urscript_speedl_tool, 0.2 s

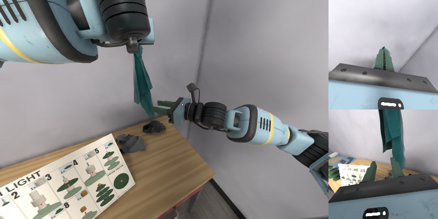R -27 238 371, -88 12 45, 46 -1 89, 40. L -100 19 426, -18 23 95, 98 0 19, 3. Base. Head -6 34. Camera 1452, 0 57 82, 100 0 0

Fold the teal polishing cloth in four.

speedl(in_tool([0.000, 0.000, 0.000, 0.00, 0.00, 0.00]), a=5) # right
rq_move(162) # right
speedl(in_tool([0.000, 0.000, 0.000, 0.00, 0.00, 0.00]), a=5) # left
rq_move(255) # left
set_base([0.000, 0.000, 0.00])
set_head([0.00, 0.00])
